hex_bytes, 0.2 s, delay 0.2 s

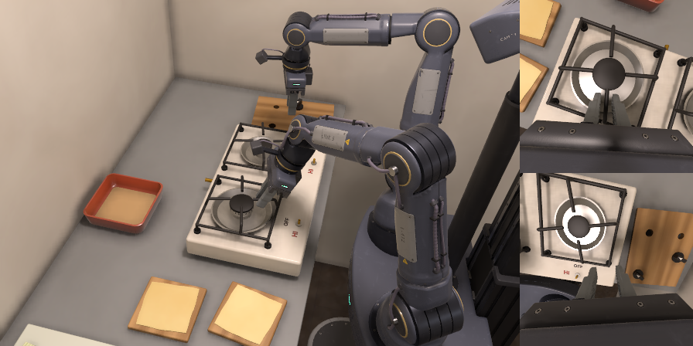R 112 819 1136, 0 100 0, -3 0 100, 30. L 35 891 859, -42 91 -1, -3 0 100, 17. Base. Camera 1008, 2 68 73, 100 -3 0

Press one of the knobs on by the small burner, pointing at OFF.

7F182B80C8077E97E4B998127F87D5800800800C2E800800800
